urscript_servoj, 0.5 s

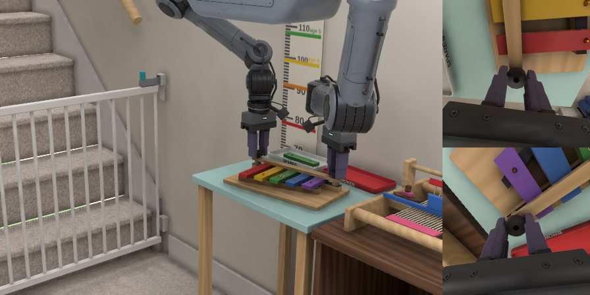R joints 4 -9 -50 78 53 -87 17, 342 41 67, 0 -1 -100, 34 94 -1, 29. L joints 42 58 -89 105 -54 -32 -151, 305 300 68, 0 0 -100, -99 11 0, 28. Torso joints 589. Base. Camera -933 -908 622, 64 71 -30, 74 -67 1
servoj([0.0751, -0.1537, -0.8646, 1.3661, 0.9235, -1.5136, 0.2991]) # right
rq_move(177) # right
servoj([0.7361, 1.0156, -1.5491, 1.8270, -0.9424, -0.5671, -2.6344]) # left
rq_move(178) # left
set_torso([0.589])
set_base([0.000, 0.000, 0.0000])

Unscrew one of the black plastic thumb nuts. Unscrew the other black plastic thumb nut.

servoj([0.0693, -0.1166, -0.8631, 1.4039, 0.7402, -1.5296, 0.1037]) # right
rq_move(255) # right
servoj([0.6878, 1.0144, -1.4835, 1.8233, -0.9655, -0.5805, -2.2510]) # left
rq_move(255) # left
set_base([0.000, 0.000, 0.0002])
